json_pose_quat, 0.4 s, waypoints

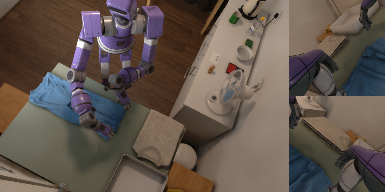R 597 -179 900, 3 5 -100, 51 86 6, 55, tips 15 12 124, 21 82 125, 4 82 125, -12 83 121. L 426 -38 898, 4 3 -100, -88 -47 -5, 55, tips 15 -12 124, 21 -82 126, 4 -83 125, -12 -83 122. Base. Camera 981 -260 2426, -36 23 -91, 21 96 16
{"right": {"position": [0.597, -0.179, 0.900], "rotation": [0.008, 0.262, 0.965, 0.028], "gripper": 0.055, "thumb": [0.015, 0.012, 0.124], "index": [0.021, 0.082, 0.125], "middle": [0.004, 0.082, 0.125], "ring": [-0.012, 0.083, 0.121]}, "left": {"position": [0.426, -0.038, 0.898], "rotation": [0.023, -0.856, 0.517, -0.011], "gripper": 0.055, "thumb": [0.015, -0.012, 0.124], "index": [0.021, -0.082, 0.126], "middle": [0.004, -0.083, 0.125], "ring": [-0.012, -0.083, 0.122]}, "base": [0.000, 0.000, 0.000]}

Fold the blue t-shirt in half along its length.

{"right": {"position": [0.609, -0.166, 0.816], "rotation": [-0.005, 0.258, 0.966, -0.019], "index": [0.021, 0.081, 0.125], "middle": [0.004, 0.083, 0.125]}, "left": {"position": [0.438, -0.029, 0.816], "rotation": [-0.015, -0.858, 0.514, 0.011], "index": [0.021, -0.081, 0.126]}}
